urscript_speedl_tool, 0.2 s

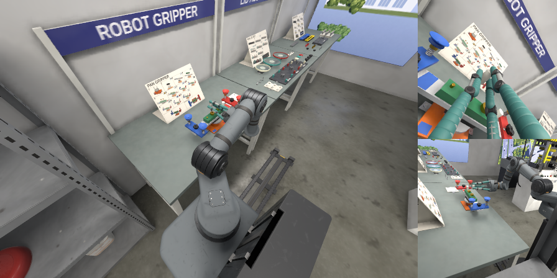R 16 584 770, -73 -1 69, -1 -100 -2, 23. Base. Camera 793, 0 77 64, 100 0 0

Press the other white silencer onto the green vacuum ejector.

speedl(in_tool([0.000, 0.000, 0.000, 0.00, 0.00, 0.00]), a=5)
rq_move(229)
set_base([0.000, 0.000, 0.00])
